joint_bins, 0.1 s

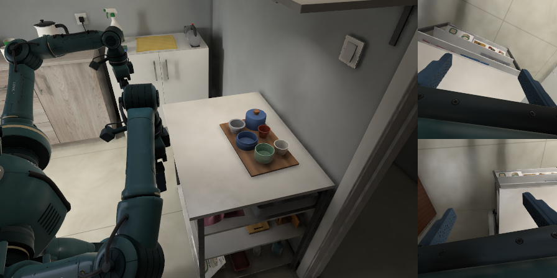R joints 116 27 -75 90 -64 115 -108, 404 -101 329, 0 0 -100, 0 100 0, 110. L joints -18 132 32 89 130 -97 20, 417 364 308, 0 0 -100, 0 100 0, 110. Torso joints 255. Base. Camera 336 -569 812, 32 70 -64, 91 -42 0

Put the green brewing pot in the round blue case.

128 128 128 128 128 128 128 255 128 128 128 128 128 128 128 255 128 129 132 124
